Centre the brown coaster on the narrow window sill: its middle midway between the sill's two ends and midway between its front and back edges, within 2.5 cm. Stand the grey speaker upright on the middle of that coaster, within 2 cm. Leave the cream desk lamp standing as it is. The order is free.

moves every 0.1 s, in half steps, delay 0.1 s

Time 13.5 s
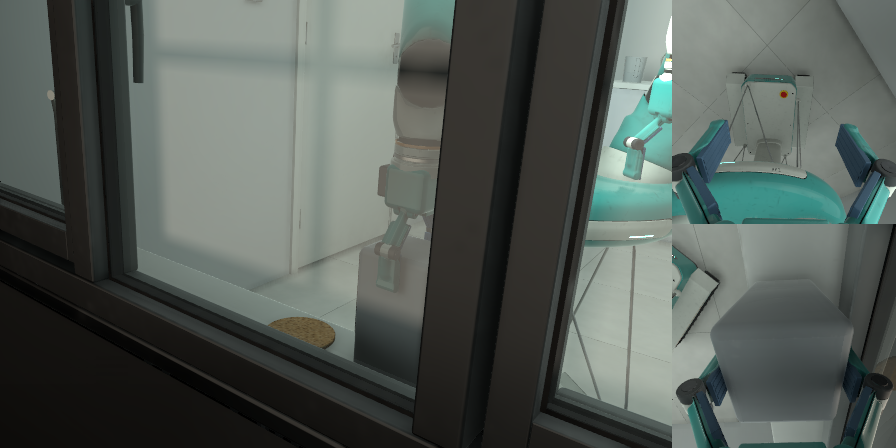C517 R524560415500600501439500421087e535470478 L616536452500600500401500486096e658447503

R500474500
hold
hold
hold
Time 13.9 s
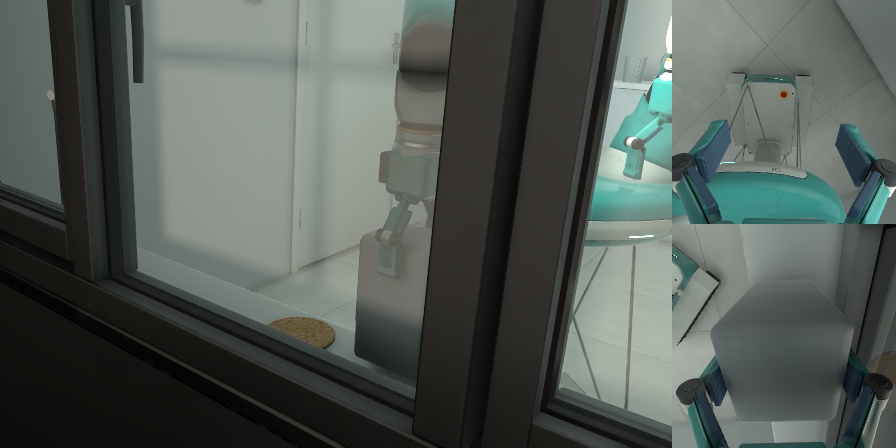C517 R524557415500600500439500421087e536468479 L616536452500600500401500486096e658447503

R476494518
R450494534
R425494550
R411494559
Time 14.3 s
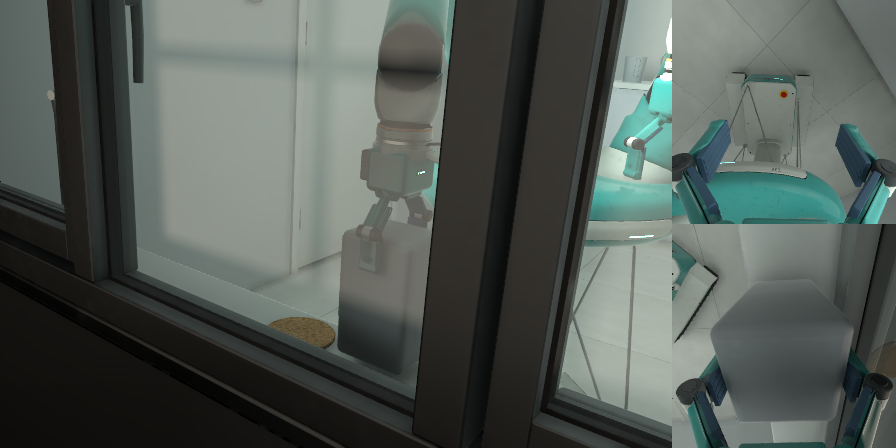C517 R517557420500600500439500421087e533467482 L616536452500600500401500486096e658447503

R406494562
R409494559
R427498549
R446502535
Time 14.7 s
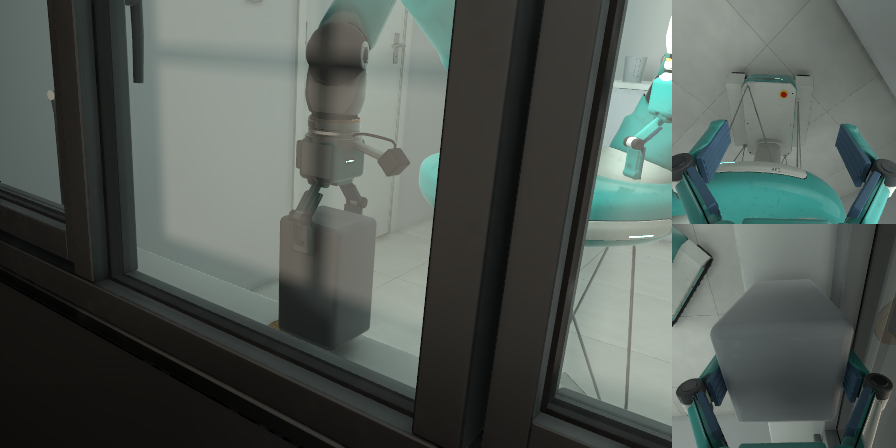C517 R496558433500600500439500421087e523465491 L616536452500600500401500486096e658447503

R467510523
R483516512
R495510506
R499498502
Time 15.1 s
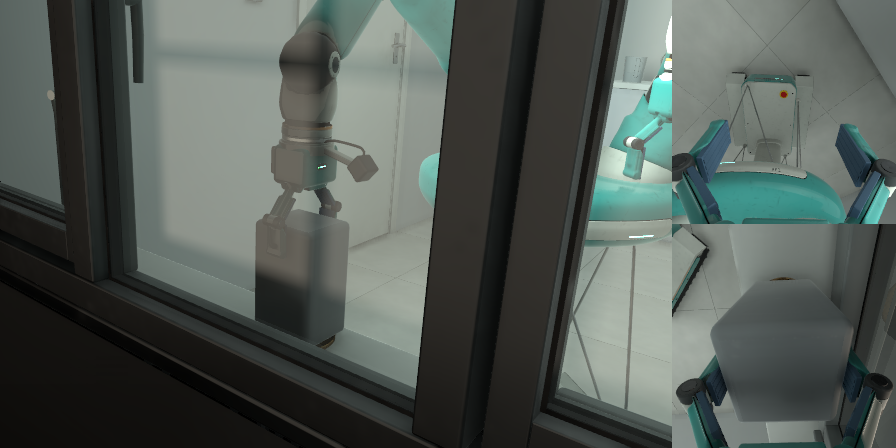C517 R491561436500600500439500421087e521467492 L616536452500600500401500486096e658447503

hold
hold
R501496502500500500510
hold
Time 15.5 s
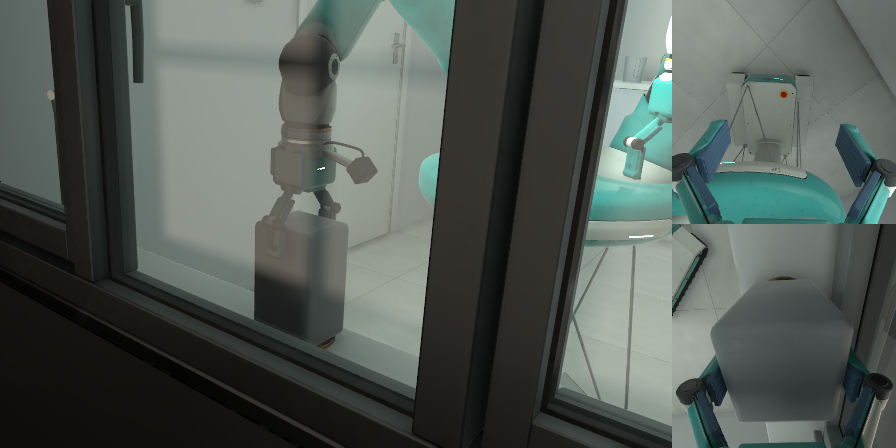C517 R491561436500600500439500421087e521467492 L616536452500600500401500486096e658447503

hold
hold
hold
hold
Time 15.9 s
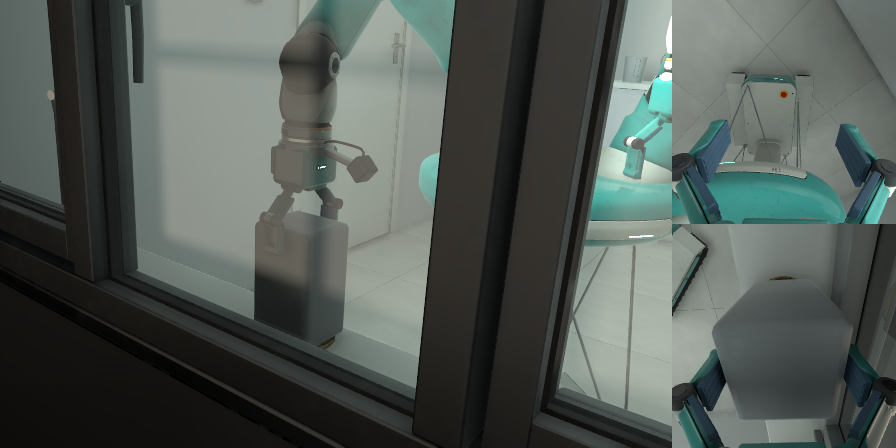C517 R491561437500600500439500421096e521467492 L616536452500600500401500486096e658447503

R501496502
R494480506
R486458510
R480436517
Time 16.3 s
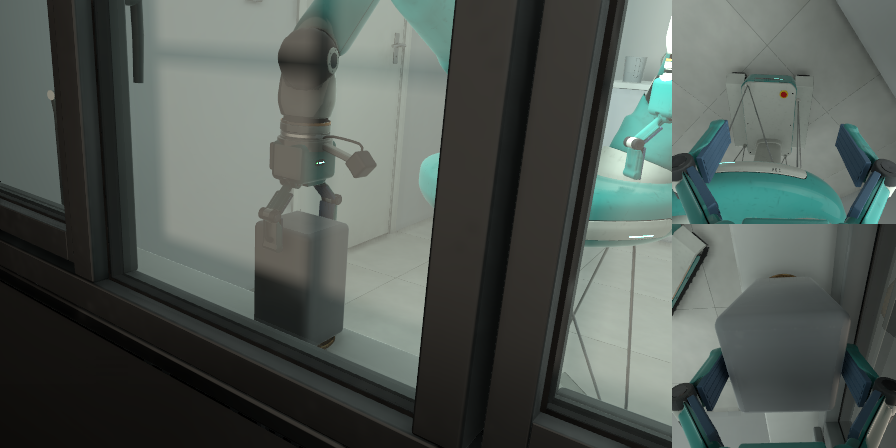C517 R490558437500600500439500421096e521466492 L616536452500600500401500486096e658447503

R480422525
R491424538
R503434549
R508452546
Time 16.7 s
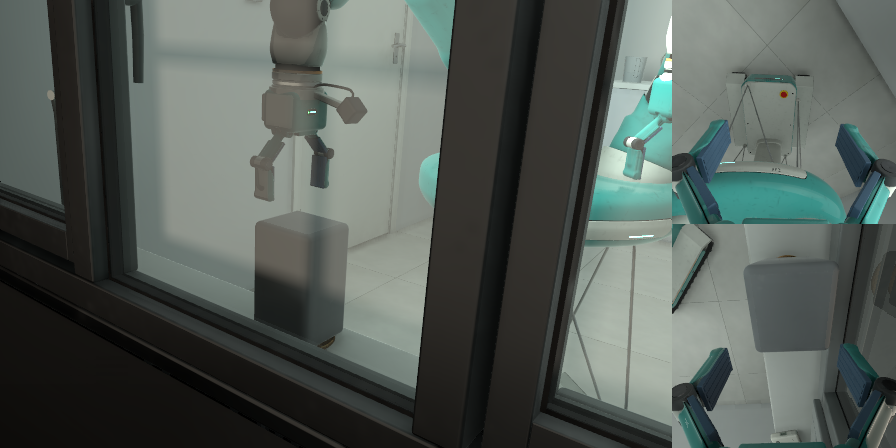C517 R487543444499600500439500421096e522459499 L616536452500600500401500486096e658447503

R506468534
R503484518
hold
hold
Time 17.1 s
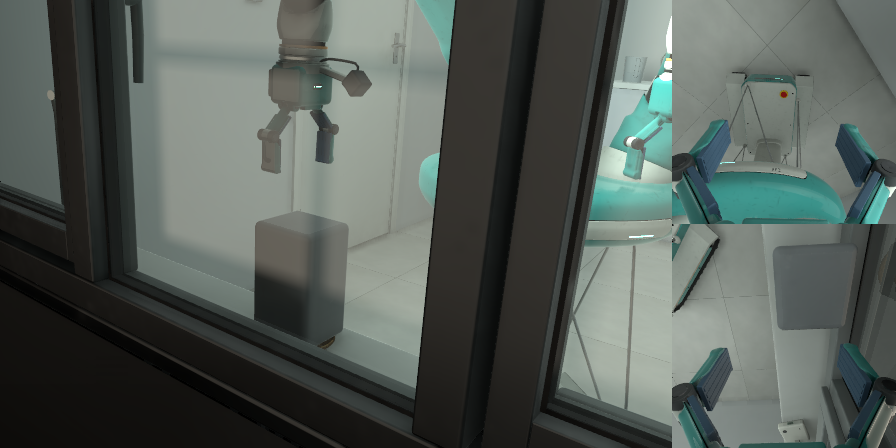C517 R488538450500600500439500421096e525452506 L616536452500600500401500486096e658447503

hold
hold
hold
hold
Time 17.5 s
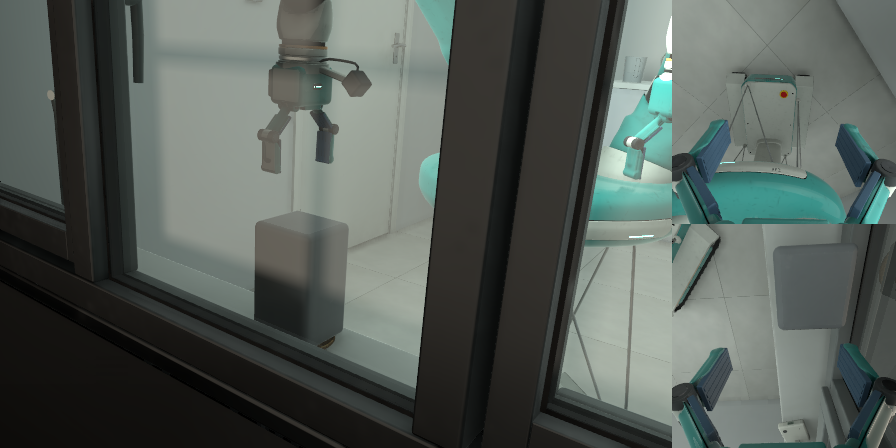C517 R488538450500600500439500421096e524452506 L616536452500600500401500486096e658447503

hold
R500496500
hold
hold
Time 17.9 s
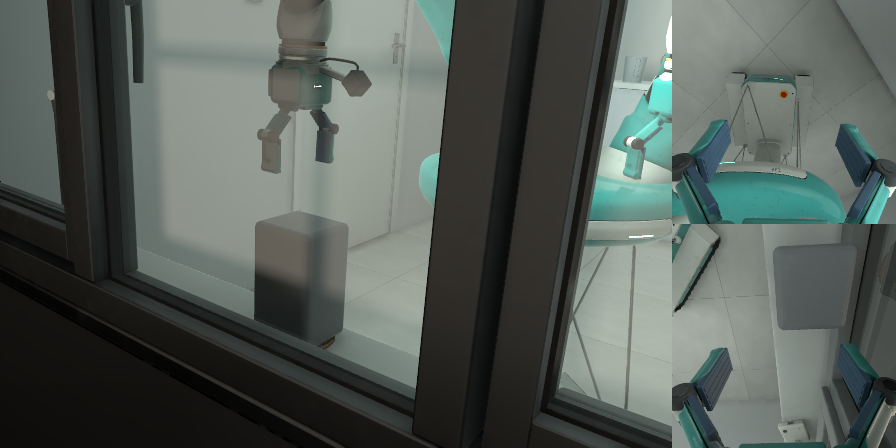C517 R488537450500600500439500421096e525452506 L616536452500600500401500486096e658447503

hold
hold
hold
hold
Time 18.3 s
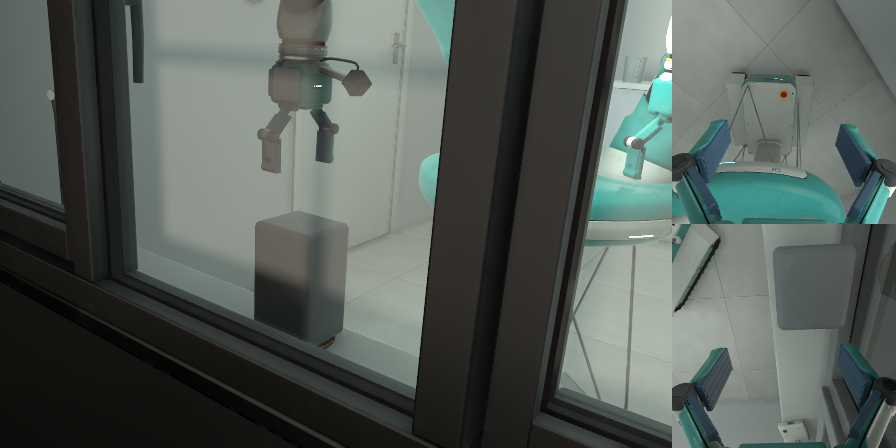C517 R488537450500600500439500421096e525452506 L616536452500600500401500486096e658447503

hold
hold
hold
hold
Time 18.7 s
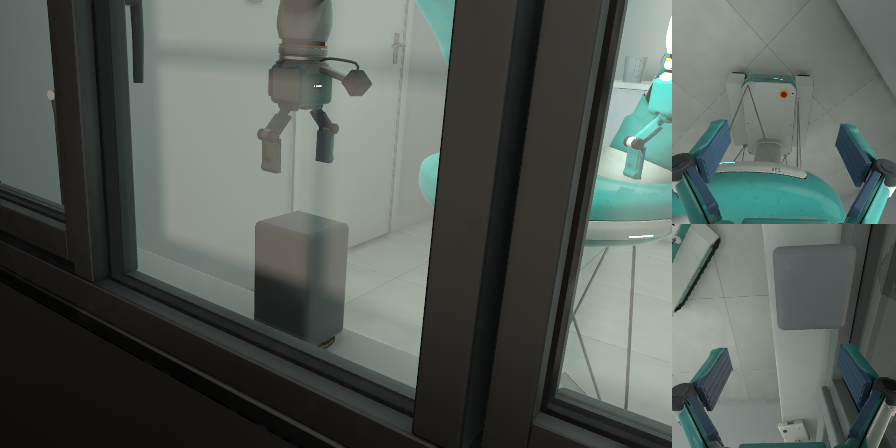C517 R488537450500600500439500421096e525452506 L616536452500600500401500486096e658447503

done
